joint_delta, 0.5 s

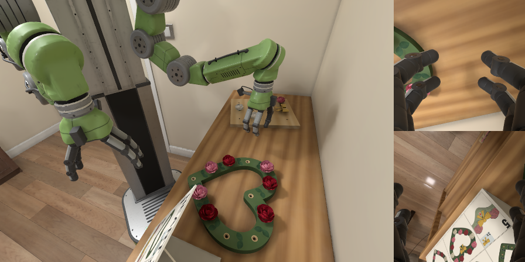R joints -16 -46 96 68 106 164 51, 388 -107 209, 0 0 -100, 31 95 0, 126, tips 18 -74 147, 18 74 147, -18 74 147, -18 -74 147. L joints 34 -30 73 66 55 -140 -52, 380 393 112, 0 -1 -100, -30 95 -1, 49, tips 19 33 147, 18 -32 147, -18 -32 147, -18 33 147. Torso joints 739. Base. Camera 773 -41 512, -73 34 -58, 48 87 -8

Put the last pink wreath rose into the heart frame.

R500499500499506493507500 L685646394469509483300501t500500500i500500500m500500500r500499500 T501 B500500500
